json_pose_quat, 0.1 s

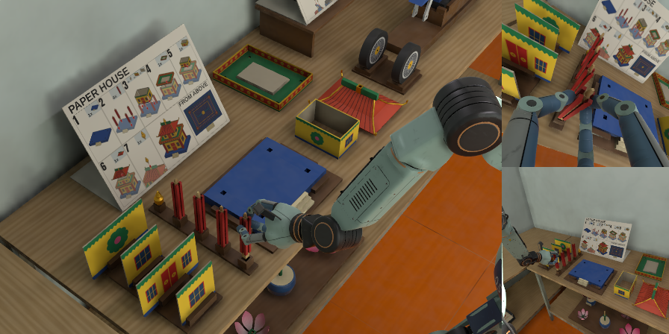R 578 -236 157, 52 -67 -53, -79 -61 -1, 14, tips 0 -24 146, 8 6 146, -9 6 145. Base. Camera 819 746 1394, -17 -67 -72, -97 24 0
{"arm": {"position": [0.578, -0.236, 0.157], "rotation": [0.213, 0.783, -0.388, 0.437], "gripper": 0.014, "thumb": [0.000, -0.024, 0.146], "index": [0.008, 0.006, 0.146], "middle": [-0.009, 0.006, 0.145]}, "base": [0.000, 0.000, 0.000]}

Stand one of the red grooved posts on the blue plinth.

{"arm": {"position": [0.570, -0.254, 0.173], "gripper": 0.000, "thumb": [0.000, -0.020, 0.145], "index": [0.009, 0.004, 0.145], "middle": [-0.009, 0.003, 0.145]}}
